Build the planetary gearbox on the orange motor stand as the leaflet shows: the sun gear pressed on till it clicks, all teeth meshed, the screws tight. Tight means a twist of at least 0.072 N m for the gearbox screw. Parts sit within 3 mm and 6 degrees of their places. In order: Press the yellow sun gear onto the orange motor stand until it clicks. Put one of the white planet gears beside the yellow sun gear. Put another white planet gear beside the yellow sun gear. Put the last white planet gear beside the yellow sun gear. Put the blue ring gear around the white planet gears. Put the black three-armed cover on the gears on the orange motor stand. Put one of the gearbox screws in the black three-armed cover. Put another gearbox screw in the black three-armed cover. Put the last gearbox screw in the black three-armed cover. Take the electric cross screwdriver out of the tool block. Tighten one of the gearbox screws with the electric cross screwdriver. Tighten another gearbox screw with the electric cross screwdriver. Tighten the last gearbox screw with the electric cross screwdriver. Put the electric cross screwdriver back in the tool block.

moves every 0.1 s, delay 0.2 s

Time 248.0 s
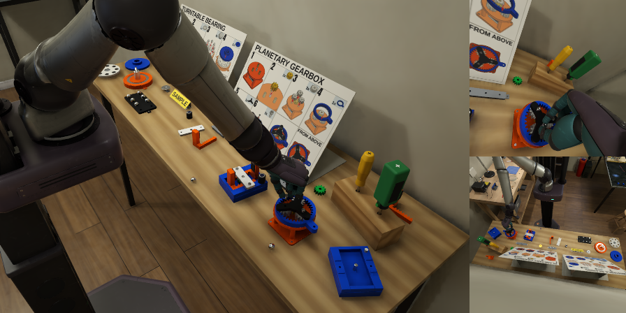C540 R532663408500600500600500509000t516536624i516557625m507544567r490542560l478541555e470539365

hold
hold
R499501500
R499502500
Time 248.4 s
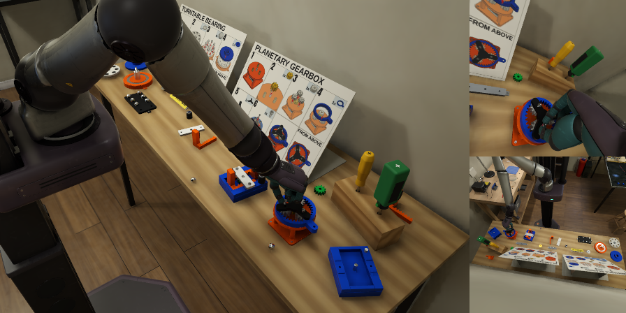C540 R532665407500600500600500509000t516536624i516557625m507544567r490542560l478541555e470541364

hold
hold
hold
hold
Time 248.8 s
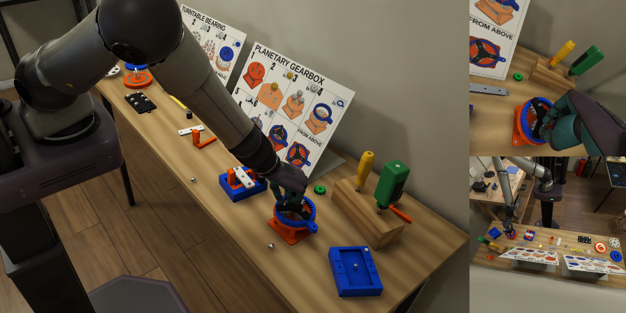C540 R532666407500600500600500509000t515536624i516557625m507544567r490542560l478541555e471541364

hold
R499500501
hold
hold
R499499500
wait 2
R499501500
R499503500
hold
R499502500
